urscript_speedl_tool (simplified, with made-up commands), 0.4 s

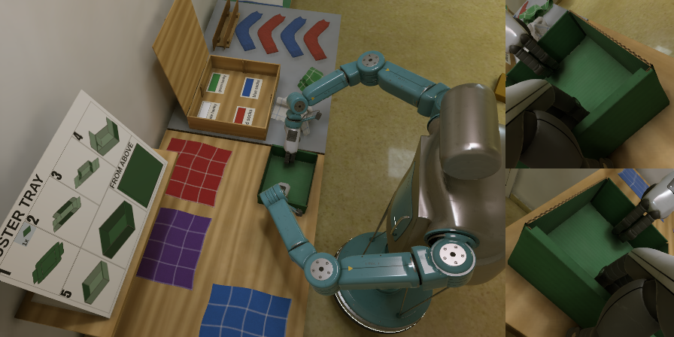R 148 1234 812, 2 100 8, -25 8 -96, 29, tips 15 25 124, 21 68 125, 4 69 125. L 100 1236 600, -2 99 -10, -26 -10 -96, 29, tips 15 -26 124, 21 -70 126, 4 -68 125. Base. Camera 1256, 0 85 52, 100 0 0

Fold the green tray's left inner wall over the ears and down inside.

right: speedl(in_tool([0.007, -0.010, -0.087, -0.12, 0.00, 0.00]), a=5)
right: rq_move(179)
right: set_thumb([0.000, 0.000, 0.000])
right: set_index([0.000, 0.000, 0.000])
right: set_middle([0.000, 0.000, 0.000])
left: speedl(in_tool([0.005, 0.012, -0.089, 0.16, 0.00, 0.00]), a=5)
left: rq_move(178)
left: set_thumb([0.000, 0.000, 0.000])
left: set_index([-0.001, 0.015, -0.002])
left: set_middle([0.000, 0.000, 0.000])
set_base([0.000, 0.000, 0.000])
